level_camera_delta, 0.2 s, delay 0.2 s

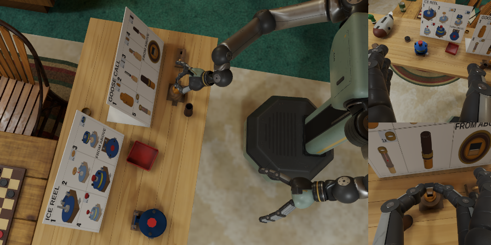R 26 1506 607, -70 69 18, 21 -4 98, 8, tips 0 -14 144, 23 77 145, 0 12 147, -23 78 145. L 288 1193 112, -87 50 -2, 0 4 100, 126, tips 0 76 145, 23 -74 147, 0 -74 147, -23 -74 147. Base. Camera 1650, 3 96 27, 100 -3 0

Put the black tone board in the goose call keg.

R497505500500500500492t500514494i500500500m500477489r500500500 L500500500500500500500
